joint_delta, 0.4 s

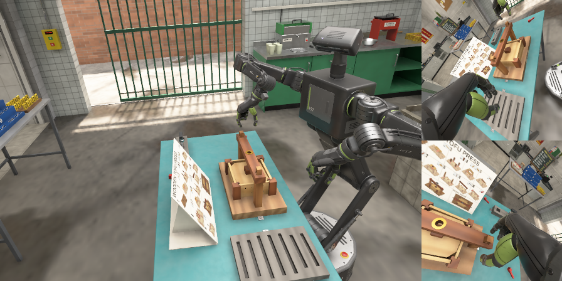R joints 112 39 -98 128 77 -98 113, 404 -139 284, -6 3 -100, 89 -45 -7, 38, tips 15 7 124, 15 75 126, 6 44 74, -10 41 66, -21 39 60. L joints 84 85 -66 101 118 -80 -43, 403 380 310, 1 0 -100, -50 87 0, 19, tips 15 -30 125, 24 -64 126, 6 -64 125, -10 -41 66, -22 -39 59. Torso joints 457. Base. Camera 997 945 903, -30 -82 -49, -92 38 -6

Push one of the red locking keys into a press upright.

R450712440615422515513481t500518500i500494500m500500500r500500500l500500500 L501499501498500498500501t500501500m500499500r500500500l500500500 T499 B500500500
